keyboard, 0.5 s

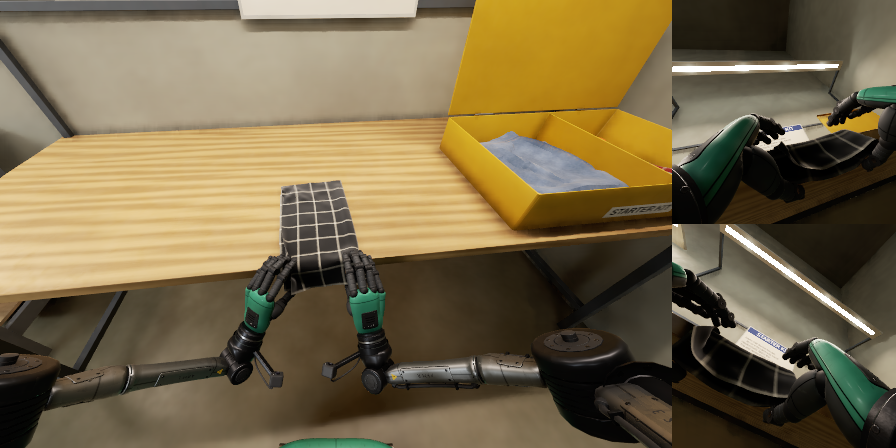R 28 476 333, -24 0 97, 0 -100 0, 82, tips 15 -1 125, 21 96 126, 4 97 125, -12 97 122, -28 96 107. L -99 480 320, 56 -3 83, 1 100 2, 84, tips 15 1 124, 21 -97 125, 4 -98 125, -12 -95 122, -28 -98 106. Base. Head 0 36. Camera 1279, 0 70 72, 100 0 0

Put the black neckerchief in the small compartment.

R> d2 r6 s11 k2 x14 thumb 0 6 0 index 0 -6 0 middle 0 -8 0 ring 0 -7 0 little 0 -6 1 L> d5 r7 s17 k1 j1 x16 thumb 0 -8 0 index 1 8 0 middle 0 9 0 ring 0 9 0 little 0 4 2
